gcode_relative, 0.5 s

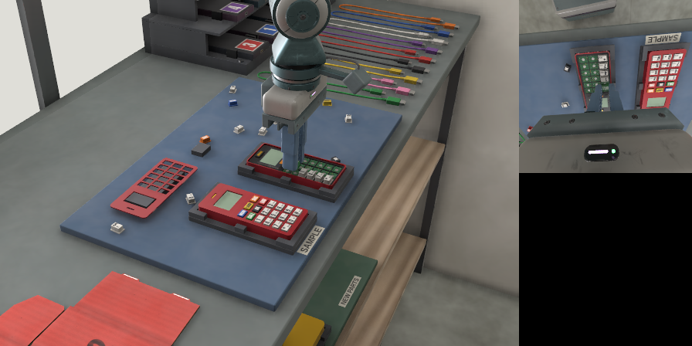R 548 88 54, 0 0 -100, 7 100 0, 12. Camera 302 816 556, 31 -76 -57, -92 -38 0

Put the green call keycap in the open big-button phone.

G91 G1 X-0.5 Y-0.1 Z-5.1 A0.0 B0.0 C-0.5 S8.1
